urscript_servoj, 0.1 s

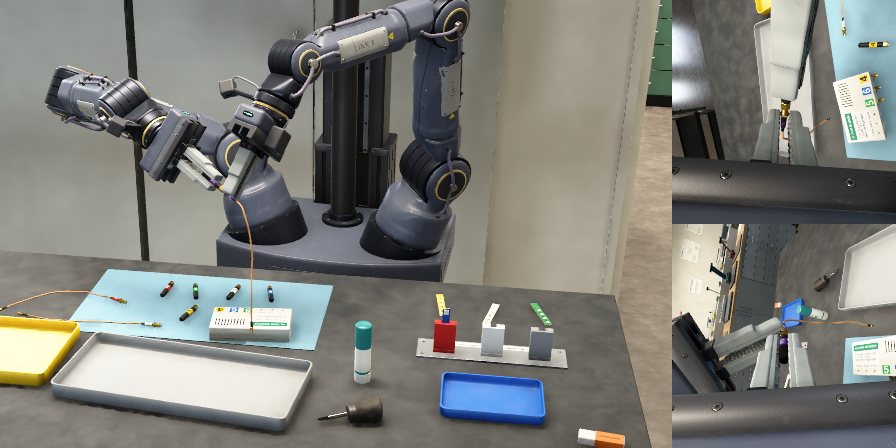R joints 60 48 98 102 -34 36 -146, 517 -98 260, 47 82 -34, 22 -48 -85, 8. L joints -47 26 -13 82 -17 46 114, 531 -57 254, 54 -31 -78, -77 18 -61, 8. Torso joints 450. Camera 1938 412 845, -89 -19 -40, -22 98 1
servoj([1.0528, 0.8456, 1.7069, 1.7787, -0.5875, 0.6271, -2.5403]) # right
rq_move(236) # right
servoj([-0.8260, 0.4604, -0.2230, 1.4283, -0.3049, 0.8053, 1.9855]) # left
rq_move(237) # left
set_torso([0.450])

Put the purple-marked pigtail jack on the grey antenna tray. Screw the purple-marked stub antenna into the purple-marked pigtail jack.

servoj([1.0512, 0.8244, 1.6896, 1.7695, -0.5427, 0.6295, -2.4601]) # right
rq_move(255) # right
servoj([-0.8265, 0.4598, -0.2232, 1.4286, -0.3058, 0.8055, 1.9858]) # left
rq_move(255) # left
